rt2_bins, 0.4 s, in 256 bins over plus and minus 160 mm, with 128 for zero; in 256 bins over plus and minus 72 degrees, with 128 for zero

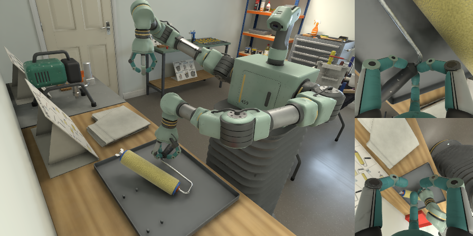R 391 -391 334, 0 0 -100, -49 87 0, 28, tips 0 -22 133, 19 11 132, -19 11 133. L 450 -158 52, 17 -1 -99, 96 21 16, 21, tips 0 16 128, 22 -10 132, -15 -4 131. Base. Camera 874 413 654, -57 -65 -50, -78 63 6

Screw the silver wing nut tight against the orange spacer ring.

0 128 128 128 128 128 128 204 128 128 128 128 128 128 128 128 128 129 129 113 142 132 128 244 128 128 128 128 128 128 128 128 128 128 128 128
